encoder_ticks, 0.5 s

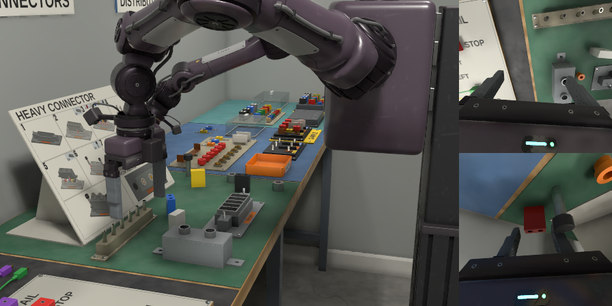R joints 91 37 -121 54 -23 28 -96, 737 -253 52, 46 45 -77, -70 72 0, 54. L joints 133 57 -135 117 -73 16 131, 427 287 133, 0 0 -100, -21 -98 0, 110. Torso joints 740. Base. Camera 11 1108 464, 28 -92 -26, -96 -29 0
3082,2464,677,2660,1787,2371,956,54,3559,2696,508,3379,1216,2227,3540,110,740,0,0,2048

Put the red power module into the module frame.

3082,2464,677,2660,1786,2371,957,14,3558,2696,508,3379,1216,2227,3540,110,740,0,0,2048
